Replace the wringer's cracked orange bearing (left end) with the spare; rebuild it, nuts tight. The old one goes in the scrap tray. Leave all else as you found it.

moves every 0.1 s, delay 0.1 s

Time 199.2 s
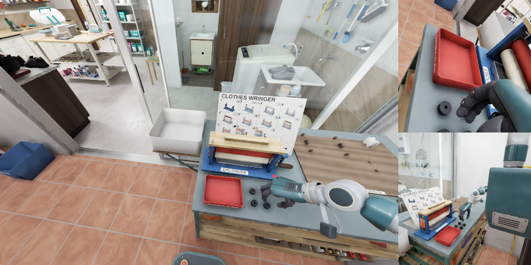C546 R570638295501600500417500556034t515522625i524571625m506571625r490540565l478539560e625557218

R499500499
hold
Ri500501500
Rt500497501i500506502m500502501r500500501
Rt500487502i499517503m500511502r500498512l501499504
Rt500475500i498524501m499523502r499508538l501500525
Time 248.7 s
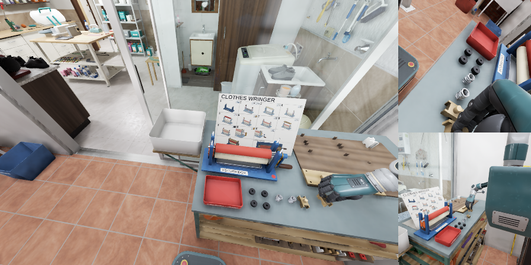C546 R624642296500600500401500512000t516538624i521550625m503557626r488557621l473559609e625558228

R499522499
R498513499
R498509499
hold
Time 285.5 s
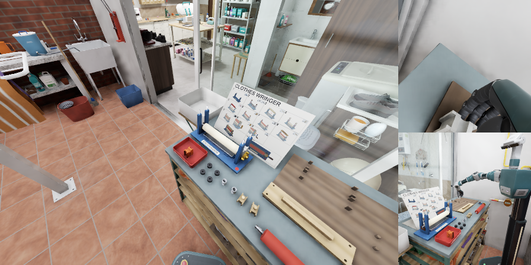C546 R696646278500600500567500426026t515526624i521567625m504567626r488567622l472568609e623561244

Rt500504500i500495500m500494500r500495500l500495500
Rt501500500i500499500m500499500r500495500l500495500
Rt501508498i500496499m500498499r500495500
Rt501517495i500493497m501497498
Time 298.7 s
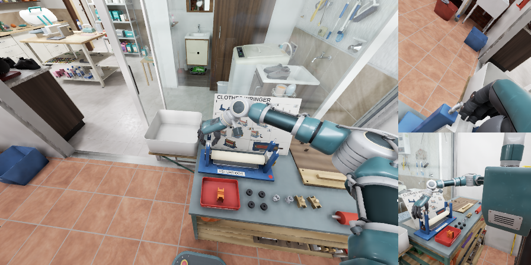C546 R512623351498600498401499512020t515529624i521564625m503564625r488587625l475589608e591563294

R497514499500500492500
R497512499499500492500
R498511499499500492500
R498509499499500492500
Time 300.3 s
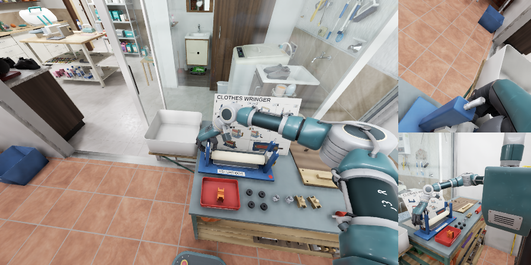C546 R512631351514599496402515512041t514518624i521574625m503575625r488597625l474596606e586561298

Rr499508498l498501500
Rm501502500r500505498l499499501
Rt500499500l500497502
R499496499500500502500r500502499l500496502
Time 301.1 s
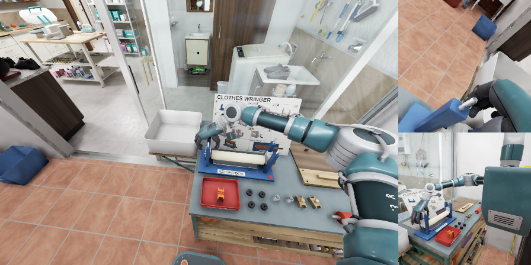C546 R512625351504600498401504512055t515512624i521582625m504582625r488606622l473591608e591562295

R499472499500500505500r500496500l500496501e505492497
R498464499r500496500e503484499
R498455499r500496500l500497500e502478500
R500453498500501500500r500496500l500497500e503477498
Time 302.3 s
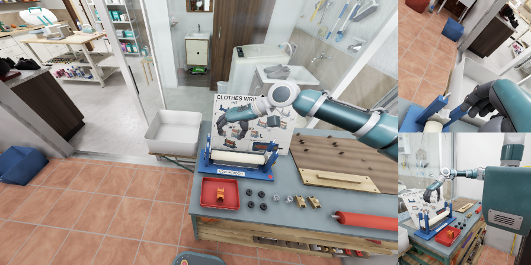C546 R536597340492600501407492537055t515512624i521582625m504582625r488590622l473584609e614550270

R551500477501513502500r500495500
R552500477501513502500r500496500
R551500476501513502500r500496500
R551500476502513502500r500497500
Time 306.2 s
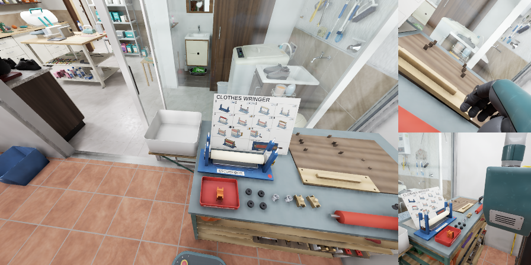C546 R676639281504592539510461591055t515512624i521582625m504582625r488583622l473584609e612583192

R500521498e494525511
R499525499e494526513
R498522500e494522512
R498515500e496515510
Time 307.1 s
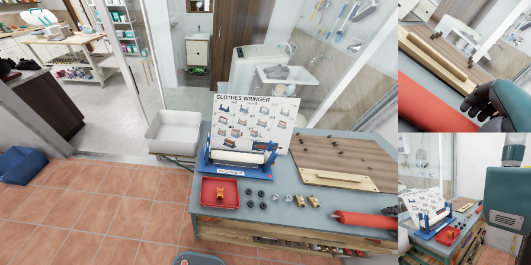C546 R676651280504592539510461591055t515512624i521582625m504582625r488583622l473584609e609594196

R499500499500501500500t500505500i500495500m500495500r500495500l500495500
Rl500495500
Rt500504500i500495500m500495500r500495500l500495500
Rt500504500i500496500m500496500r500495500l500495500
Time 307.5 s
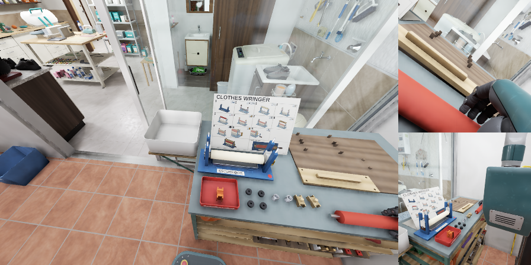C546 R676651280504592539510461591046t515516624i521577625m504577625r488578622l473579609e609594196

Rt500504500i500496500m500496500r500495500l500495500
Rt500504500i500501500m500501500r500495500l500495500
Rt500504500m500501500r500495500l500495500
Rt500508499i500496500m500498500r500499500l500498500
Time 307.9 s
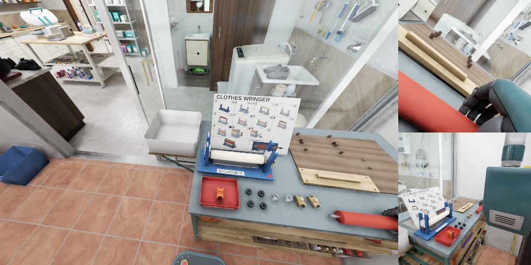C546 R676651280504592539510461591042t515519625i521576625m504576625r488574622l472572609e609594196

Rt502524494i499487498m500493499r500496499
Rt504537486i499479495m500489497r500494498
Rt504540484i499479494m500488496r500493498
Rt504540484i499477494m500486496l500499500
R498499500500501500500
hold
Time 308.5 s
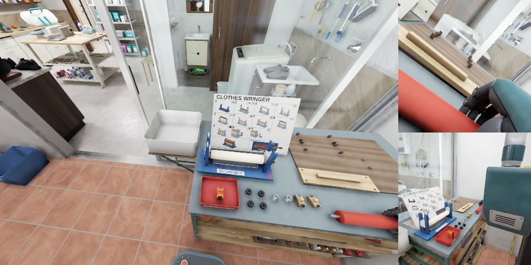C546 R676651280504592539510461591037t515522624i521574625m504575625r487574622l472571609e609594196

Rl500499500
R499498500
R499491500
R499482500
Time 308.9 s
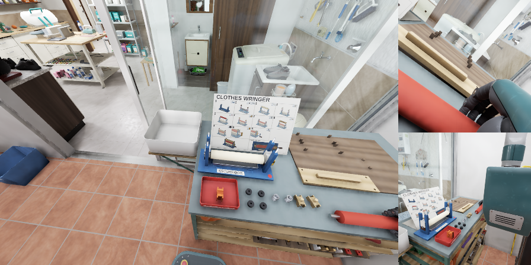C546 R676651280504592539511461592037t515522624i521574625m504574625r487574622l472570609e608593195

R498468502499500500500
R494457504497500500500
R483453509493500500500
R471457516490500501500
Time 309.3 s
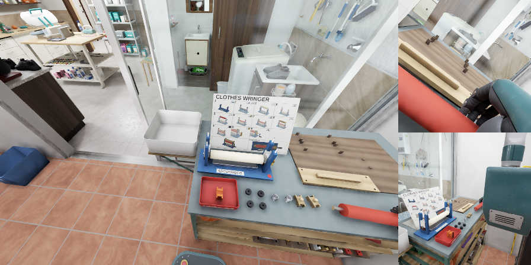C546 R674637281504594533511466594037t517522624i520574625m504573625r487572621l472570609e610583190

R461461523488500502500
R456464526487500502500t501540483m501488496
R455464527487500502500
R455463527487500502500
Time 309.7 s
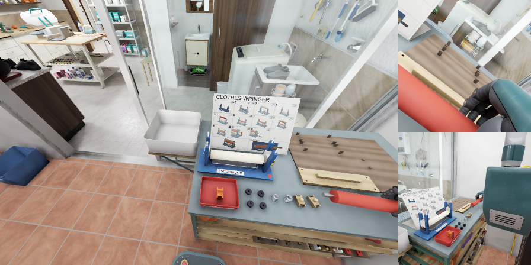C546 R657624290502599515511485598037t517522624i520574625m504574625r487572621l472570609e615565189

R456463526487500502500e511482519
R455463526487500502500e511490523
R456463525487500502500t500539484i500476493
R455464526487500502500
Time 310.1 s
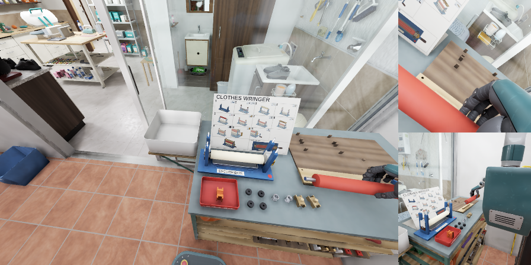C546 R640610300500600495511505599036t517523624i520574626m504574625r487572621l472570609e620559198

R454467526486500502500
R452472527486500502500
R450478528486500502500
R449485529486500502500
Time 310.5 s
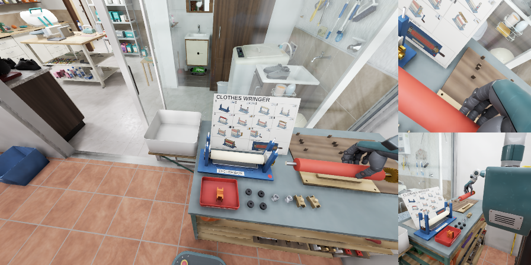C546 R621600310497597475511525596037t516523624i520574626m504574625r487573621l472570609e624554217

R448491530486500502500
R447495530486500502500e497488560
R447497529487499502500t500539484e492487561
R448498529487499501500e486485563
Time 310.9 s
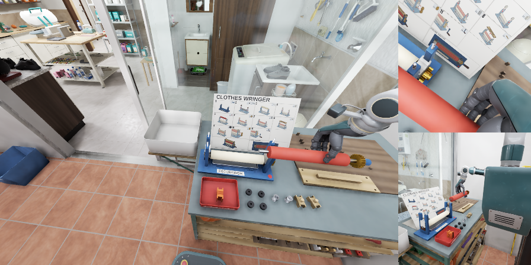C546 R600598322495590456510544589037t516523624i520574626m504574625r487573621l472570609e623550242

R447498529486500501500
R447498530486500501500
R447498530487500502500
R448499529487500502500
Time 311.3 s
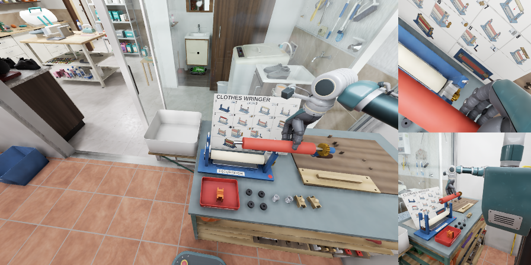C546 R579598334493579439509561579037t514523624i521574626m504575626r487574622l472570609e614545268

R451499526488500502500e462496554
R455498524489500501500
R466498518491500501500
R476498511494500501500
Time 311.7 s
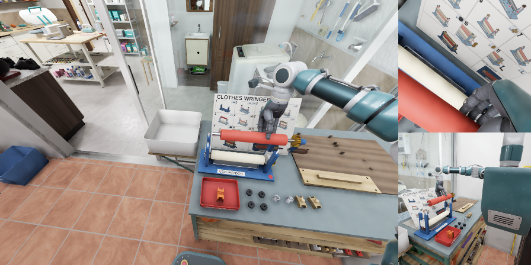C546 R561598343492568427507573567037t514523624i521575626m504575626r487574622l472570609e599545287

R489498504
hold
R500497499
hold
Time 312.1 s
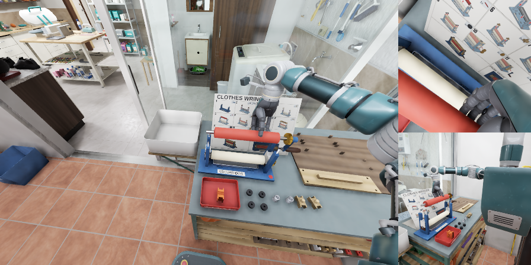C546 R559598344491566426507575566037t514523624i521575626m504575626r487574622l472570609e597545289

hold
Rt502538485m500485495r501494499
hold
R498497498
hold
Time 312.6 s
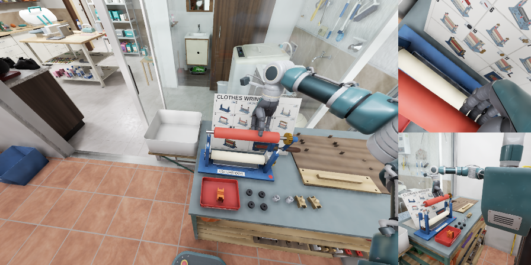C546 R559598345491566426507575566037t514523624i521575626m503575626r488575622l472570609e597545289

hold
hold
R498504499499501499500
R497512499
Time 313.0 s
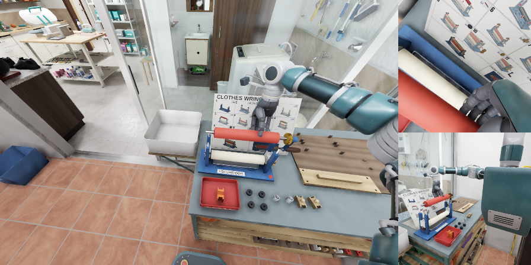C546 R558598344491566425508575566037t514523624i521575626m503575626r488575622l472570609e597545289

R497523499499501499500
R497529500
R498533499499501500500
R498533499e496514504
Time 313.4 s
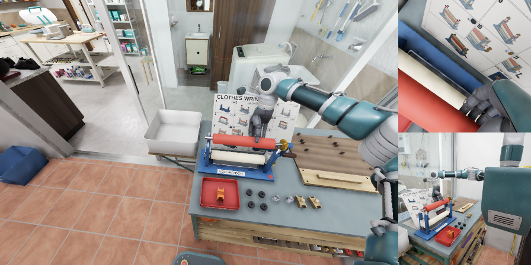C546 R558611344491565425509576565037t514523624i521575626m503575626r488575622l472570609e596551290

R498527499
R498518499
R499510499
R499506499
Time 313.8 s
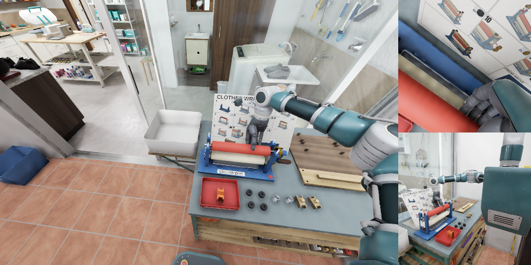C546 R558621344491565424509576564037t514523624i521575626m503575626r488575622l472570609e595555291

R499502499
hold
R499497500
hold
hold
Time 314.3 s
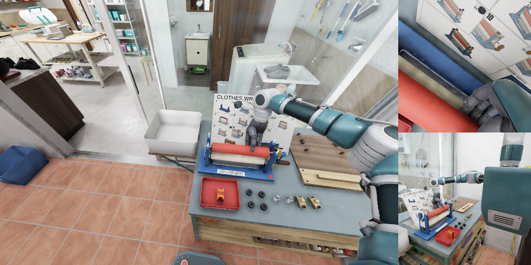C546 R558622344491565425509576564037t514523624i521575626m503575626r488575622l472570609e595556291

R499501500
R499505500501499499500
R499507500
R499505499t503537485r500494499
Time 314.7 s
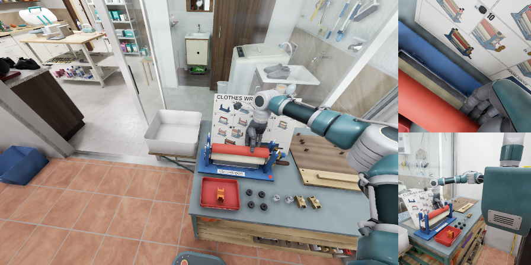C546 R558624345492566425509575565037t514523624i521575626m503575626r488575622l472570609e595557291

R499504499
R499503499
hold
hold
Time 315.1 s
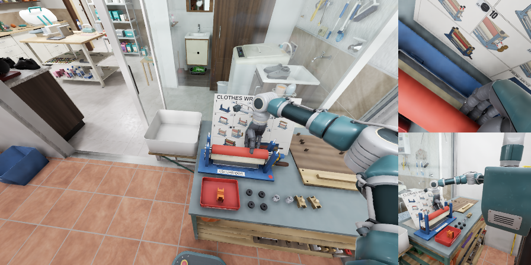C546 R558626345492566425509575565037t514523624i520574625m503575625r487574622l472570609e595558292

R499497500
hold
hold
hold
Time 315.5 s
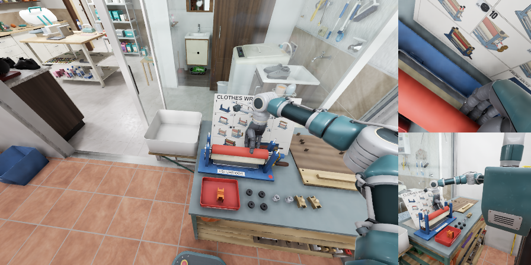C546 R558626345492566425509576565037t514523624i520575626m503575625r487574622l472570609e595558292

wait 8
R499499499t502531490i500480495m501487496r500495500
R499500499t501512498i500492499m500495499r500498500
R499502499t500499500i500501500m500501500r500501500
Rl500502500
Rt500499500i500502500m500502500r500503500l500503500
R499501498i500503500m500503500r500503500l500504500
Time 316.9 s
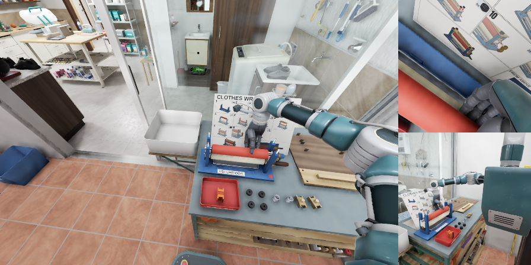C546 R558626345492566425509575565041t514520624i521576626m503576626r487575622l472571609e595558292

Rt500496500i500505500m500505500r500505500l500506500
Rt500489499i500509500m500509500r500508500l501509500
Rt501489499i500505500m500505500r500506500
Rt501494500i500501500m501501500r500502500l500506500
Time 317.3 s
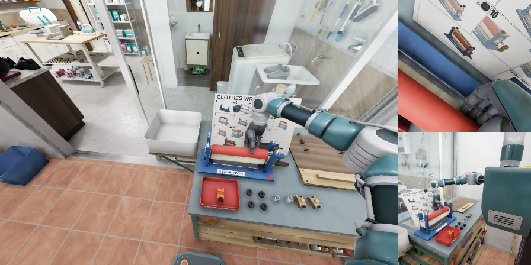C546 R558627345492566425509576565055t514513624i521583626m503583626r487582622l473579609e595559292

R499499499501500500500t500500501l500504500
R499498498507500499500
R499497497515500498500t500502500l500501500
R499495494525500496500
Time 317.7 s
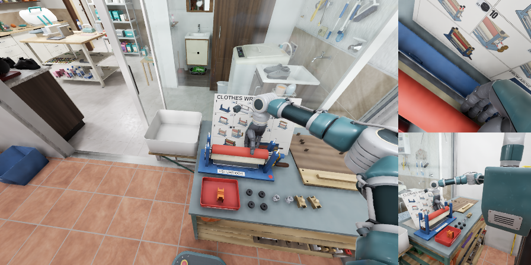C546 R558627345492570429510571570057t515511625i521582626m504582626r487583622l473584609e599557288

R498493492532500496500
R497489493528500497500
R497484495518500499500
R497474499
